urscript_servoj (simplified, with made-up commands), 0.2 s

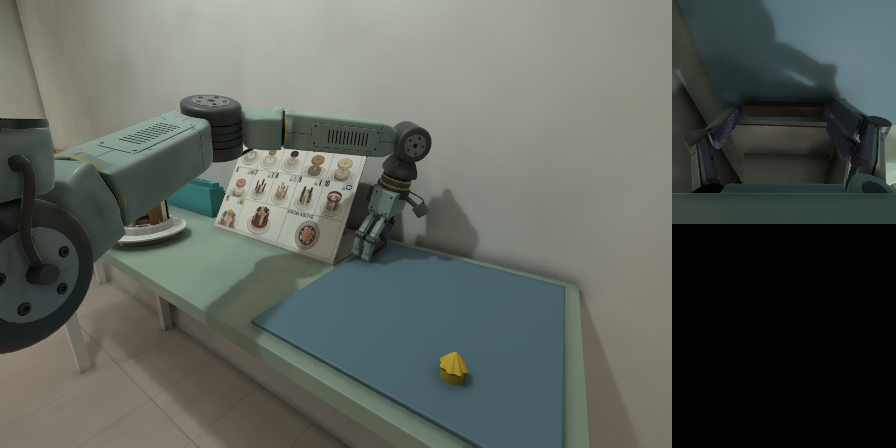R joints -16 106 98 80 83 96 40, 783 -174 21, 5 25 -97, -98 21 0, 107. Torso joints 618. Base. Camera 129 -324 295, 89 33 -32, 35 -94 2
servoj([-0.2859, 1.8458, 1.7132, 1.3945, 1.4437, 1.6838, 0.7069])
rq_move(27)
set_torso([0.618])
set_base([0.000, 0.000, 0.0000])

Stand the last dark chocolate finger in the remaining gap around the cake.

rq_move(61)
set_base([0.000, 0.000, -0.0001])
